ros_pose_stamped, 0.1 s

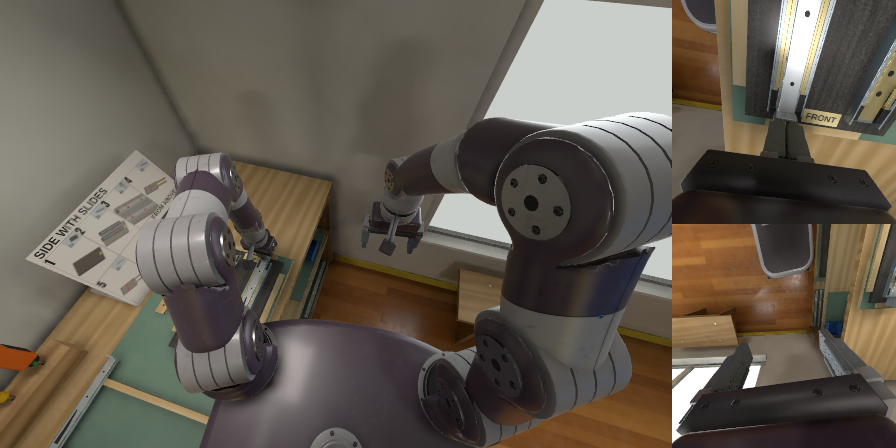R 347 -62 331, 0 0 -100, 0 100 0, 94. L 397 305 59, 2 1 -100, 13 99 1, 7. Base. Camera 18 10 888, 55 8 -83, 15 -99 0
right_pose: {position: {x: 0.3469, y: -0.0618, z: 0.3315}, orientation: {x: 0.000, y: -1.000, z: 0.000, w: 0.002}}
right_gripper: {position: 0.0940}
left_pose: {position: {x: 0.3967, y: 0.3053, z: 0.0589}, orientation: {x: 0.067, y: 0.998, z: 0.004, w: 0.012}}
left_gripper: {position: 0.0066}
base: {forward: 0.0000, left: 0.0000, turn_left: 0.000}

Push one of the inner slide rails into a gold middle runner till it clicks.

right_pose: {position: {x: 0.3450, y: -0.0613, z: 0.3320}, orientation: {x: 0.000, y: -1.000, z: 0.001, w: 0.001}}
left_pose: {position: {x: 0.3875, y: 0.3053, z: 0.0574}, orientation: {x: 0.067, y: 0.998, z: 0.001, w: 0.005}}
left_gripper: {position: 0.0082}
